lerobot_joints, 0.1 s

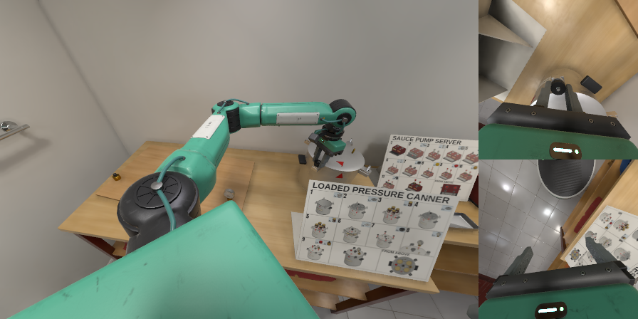R joints 106 44 -82 129 -69 97 -92, 397 -149 1146, 0 0 -100, 0 100 0, 110. L joints 84 49 -80 93 -94 96 -152, 633 301 1018, 0 0 -100, 26 97 0, 29. Torso joints 655. Base. Head 57 41. Camera 102 71 1454, 40 63 -66, 84 -54 0
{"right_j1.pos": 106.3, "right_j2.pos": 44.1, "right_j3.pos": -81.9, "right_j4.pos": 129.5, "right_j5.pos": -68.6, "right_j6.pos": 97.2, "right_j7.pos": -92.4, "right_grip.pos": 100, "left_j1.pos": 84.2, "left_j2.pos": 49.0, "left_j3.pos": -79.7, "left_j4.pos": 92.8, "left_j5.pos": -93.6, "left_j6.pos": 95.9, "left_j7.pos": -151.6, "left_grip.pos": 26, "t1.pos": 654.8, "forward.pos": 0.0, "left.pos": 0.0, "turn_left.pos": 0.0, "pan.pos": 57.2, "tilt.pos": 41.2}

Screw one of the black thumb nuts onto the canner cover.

{"right_j1.pos": 106.3, "right_j2.pos": 44.1, "right_j3.pos": -81.9, "right_j4.pos": 129.4, "right_j5.pos": -68.6, "right_j6.pos": 97.2, "right_j7.pos": -92.5, "right_grip.pos": 100, "left_j1.pos": 84.2, "left_j2.pos": 49.1, "left_j3.pos": -79.7, "left_j4.pos": 92.9, "left_j5.pos": -93.5, "left_j6.pos": 96.0, "left_j7.pos": -151.5, "left_grip.pos": 40, "t1.pos": 654.8, "forward.pos": -0.2, "left.pos": 0.1, "turn_left.pos": 0.0, "pan.pos": 57.1, "tilt.pos": 41.2}
